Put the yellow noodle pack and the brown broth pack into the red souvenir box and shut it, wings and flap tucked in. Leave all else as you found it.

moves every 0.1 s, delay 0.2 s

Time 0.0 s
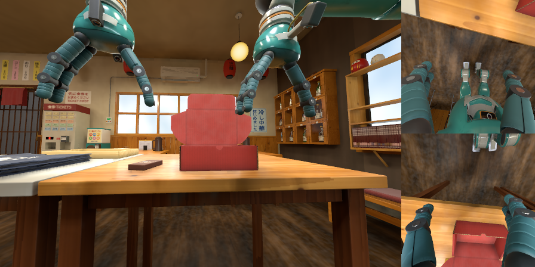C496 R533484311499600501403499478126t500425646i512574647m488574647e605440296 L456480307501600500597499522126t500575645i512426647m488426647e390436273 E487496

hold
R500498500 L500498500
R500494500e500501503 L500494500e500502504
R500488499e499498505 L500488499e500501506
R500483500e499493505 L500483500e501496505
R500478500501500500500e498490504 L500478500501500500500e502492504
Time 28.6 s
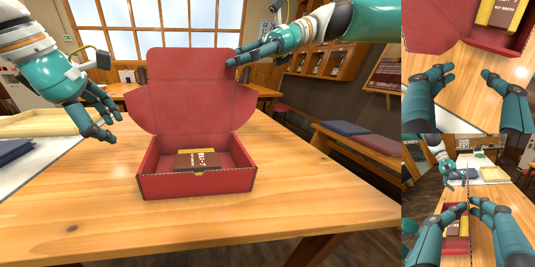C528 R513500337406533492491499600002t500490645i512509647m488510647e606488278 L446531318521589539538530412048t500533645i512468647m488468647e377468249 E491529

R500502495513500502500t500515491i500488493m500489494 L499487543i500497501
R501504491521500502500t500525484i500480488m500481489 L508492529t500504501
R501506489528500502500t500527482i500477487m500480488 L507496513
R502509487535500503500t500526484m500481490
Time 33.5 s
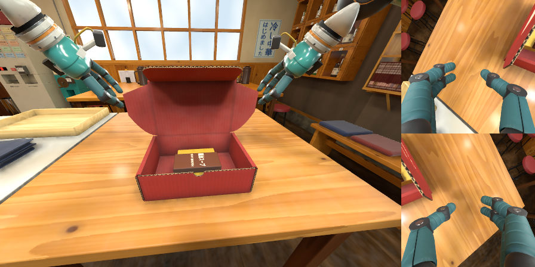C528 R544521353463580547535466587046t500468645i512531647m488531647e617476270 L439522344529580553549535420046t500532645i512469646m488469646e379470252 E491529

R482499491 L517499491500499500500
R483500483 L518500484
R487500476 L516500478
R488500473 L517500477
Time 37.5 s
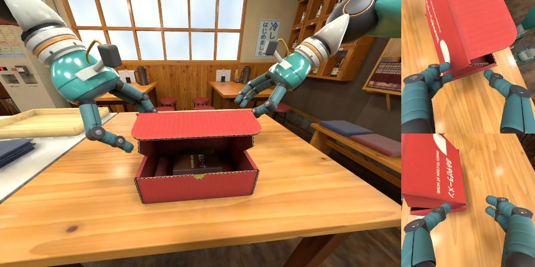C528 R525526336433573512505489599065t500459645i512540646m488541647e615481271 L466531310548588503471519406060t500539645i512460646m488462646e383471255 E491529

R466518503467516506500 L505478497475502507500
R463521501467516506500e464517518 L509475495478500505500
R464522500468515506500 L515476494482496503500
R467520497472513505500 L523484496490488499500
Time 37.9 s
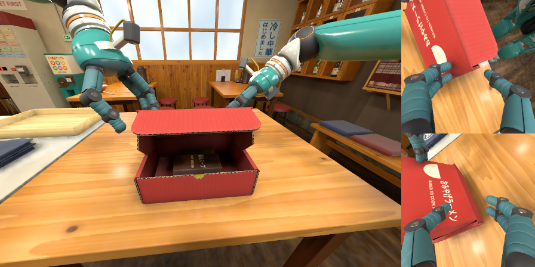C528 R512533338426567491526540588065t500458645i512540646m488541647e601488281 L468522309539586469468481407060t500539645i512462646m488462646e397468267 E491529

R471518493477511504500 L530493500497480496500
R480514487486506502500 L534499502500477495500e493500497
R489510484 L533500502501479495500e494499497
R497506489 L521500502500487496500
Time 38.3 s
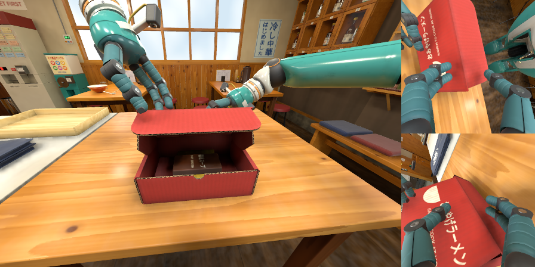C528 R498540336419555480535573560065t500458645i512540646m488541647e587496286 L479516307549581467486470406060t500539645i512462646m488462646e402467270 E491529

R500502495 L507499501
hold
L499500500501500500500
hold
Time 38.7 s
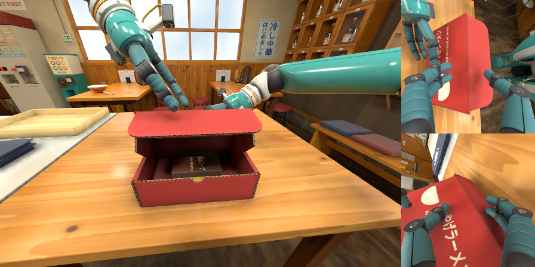C528 R496542332419555479535574558066t500457645i512540646m488541647e588498285 L486516308557579475500470405060t500539645i512462646m488462646e401467269 E491529

hold
hold
hold
R499501498501500500500 L499509495510499495500
R499501496501501500500 L498518490521498490500
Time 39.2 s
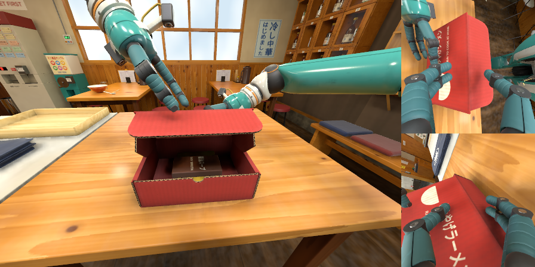C528 R496542332419555479535574558066t500457645i512540646m488541647e588498285 L486516308557579476500470405060t500539645i512462646m488462646e401467269 E491529

Rt500502501 L497521489526499493500
L499519492525500498500
Rt500501500 L501520497520501501500
Rt500499499 L500522501515501501500
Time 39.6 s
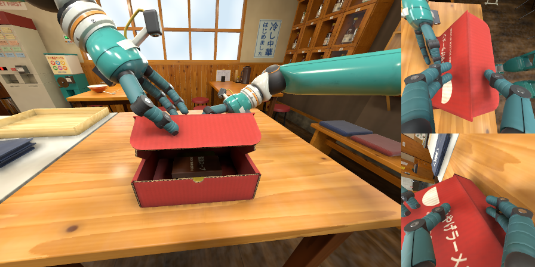C528 R496542331419555480535573558066t500458646i512540646m488542646e590498284 L486523305564577500500500400060t500539645i512462646m488462646e390470262 E491529

Rm500498500 L499522503511500501500e497504497
Rt500499500 L500520503508499501500
L500517502505500501500
L500516501502500500500t500497501
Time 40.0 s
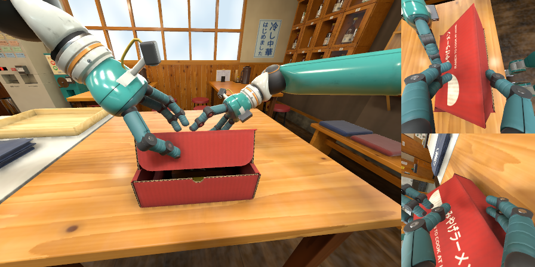C528 R496542331419555480535573558066t500458645i512540646m488542646e589498284 L486531305563576514499519402062t500541645i512462646m488462646e386472259 E491529

Rm500498500 L499510501t500496501
R500500499 Lt500495500i500502500m500503500
Rm500497500 Lt500490499i500507500m500509500
Lt500483497i500511499m500514499
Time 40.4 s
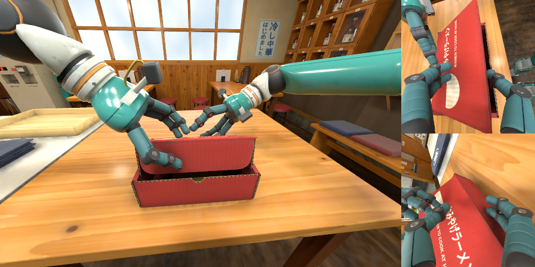C528 R496542331419555480535573558066t500458646i512540646m488542646e589498284 L486536305563575518499524403064t500542646i512462646m488460646e386474258 E491529

Lt500482497i500512498m500516498
L500504501t500487498i500505499m500512499
Rm500497501 L500510498500500501500t500497499i500497500m500508499
L500515496t500501500i500494501m500506500
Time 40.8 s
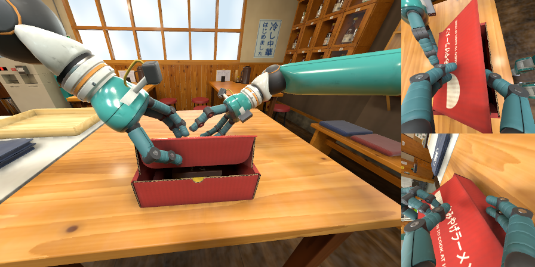C528 R496542331419555480535573559066t500458646i512540646m488542646e590498284 L486536306563575519499525403049t500534645i512473645m488462646e386474258 E491529

Rm500496500 L500517496493500500500t500502500i500493501m500504500
Rm500496500 L500514498485500500500t500502500i500492501m500501501
L500511498481499499500t500504500i500490501m500497501
L500510497480499499500t500502500i500491501m500497502
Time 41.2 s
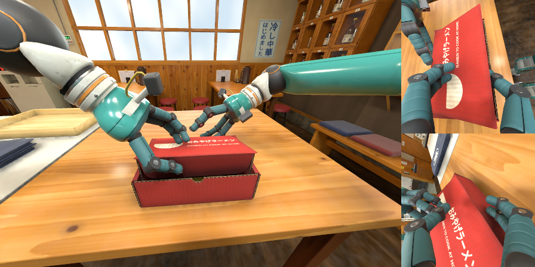C528 R496542331419555481535573559066t500458646i512540646m488542647e590498284 L486539305563575519499525403057t500539645i512468646m488461645e386476258 E491529

Rm500496500 L500509497480500499500t500500499i500493500m500496502
Rm500496500 L501505498482500499500t500502500i500494500m500495501
L501504498486500499500m500495501
L501506497490501500500
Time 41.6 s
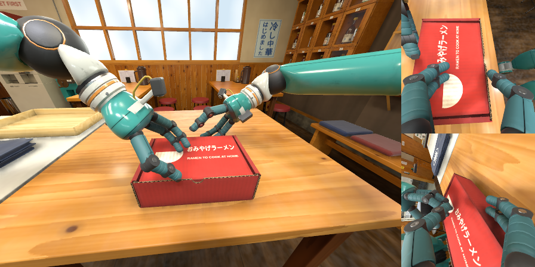C528 R496542331419555480535573559066t500458646i512540646m488541647e590498284 L486542303565576499500498400071t500545645i512457647m488456646e389480260 E491529

L501508497493501500500t500501500
hold
hold
R506489505t500498500i500503500m500498499 L500496497t500502500i500498500m500495502
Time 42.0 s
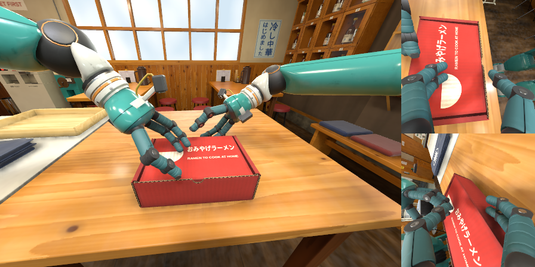C528 R496543331419555481535573559066t500458646i512540646m488541647e590498284 L486541303565575493500491400075t500547645i512454647m488454646e391481262 E491529

R515478509 L496483496m500494502e497487501
R527470508i500502500m500500499 L484470495t500502500
R537469501m500503500 L470465492m500501499
R543469497e530479488 L461467489m500503499
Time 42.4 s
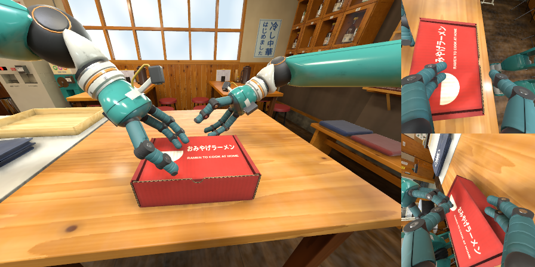C528 R501536333419555480535573558067t500456646i512543646m488539646e591496284 L485536302565576491499488401080t500548645i512453647m488449648e390478261 E491529

R545471495m500503501e530479487 L459469488m500503499
R545471496 L459469489
R543474495 L462472489
R526483497 L476483493
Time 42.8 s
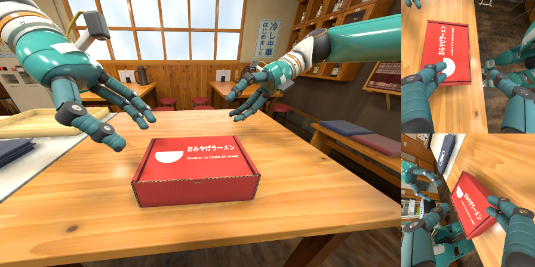C528 R517525332419555481535573559069t500456646i512543646m488542646e604487280 L470523298565575490499488401080t500549645i512453647m488451647e379470252 E491528

R509495499
L500501501
hold
hold
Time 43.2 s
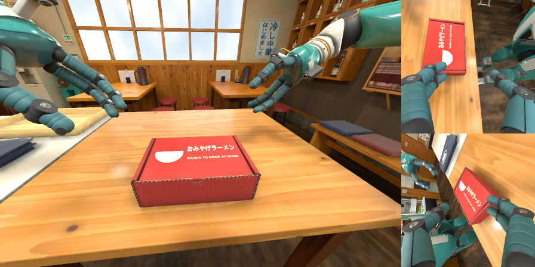C528 R529517331419555480535573558070t500456646i512543646m488543647e611483275 L459515295565575490499487401080t500549645i512453647m488452647e373466244 E491529

hold
hold
L500501500
hold
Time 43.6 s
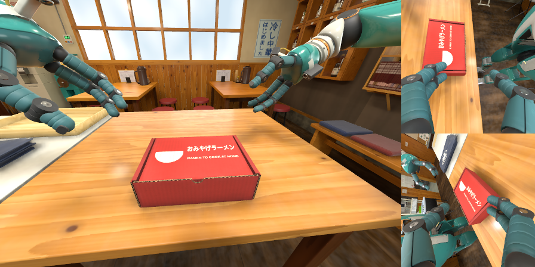C528 R529517331419555480535573558070t500456646i512543646m488543647e611483275 L459515295565575490499487401080t500549645i512453647m488452647e373466244 E491529

hold
hold
hold
hold
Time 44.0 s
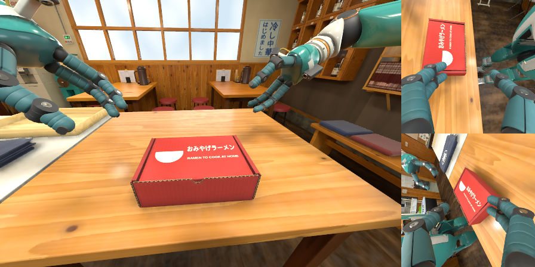C528 R529517331419555480535573558070t500456646i512543646m488543647e611483275 L459515295565575490499487401080t500549645i512453647m488452647e373466244 E491529

hold
hold
hold
hold
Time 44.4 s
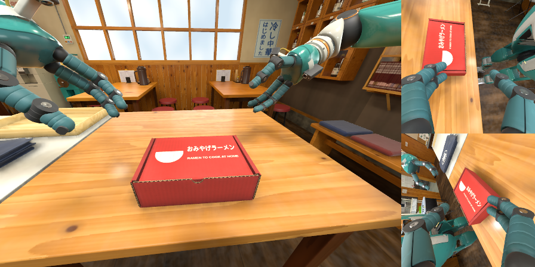C528 R529517331419555480535573558070t500456646i512543646m488543647e611483275 L459515295565575490499487401080t500549645i512453647m488452647e373466244 E491529

done
